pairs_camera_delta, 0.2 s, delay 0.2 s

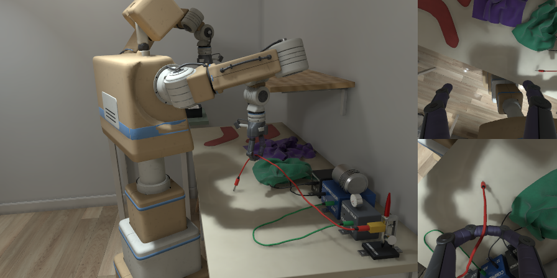R 170 76 1176, 4 95 31, 59 -27 76, 0, tips 0 -5 129, 0 5 130. L -11 -222 1454, 4 95 31, 50 25 -83, 126, tips 0 75 146, 0 -74 147. Base. Camera 581, -5 -95 -31

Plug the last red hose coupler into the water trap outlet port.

R: position x=+0 y=+1 z=-1 rotation rx=+0.0 ry=+0.5 rz=+0.2 thumb thumb_x=+0 thumb_y=+23 thumb_z=-20 index index_x=+0 index_y=-33 index_z=-33 | L: rotation rx=+0.0 ry=+0.0 rz=+0.1 | base forward=+0 left=+0 turn_left=+0.0
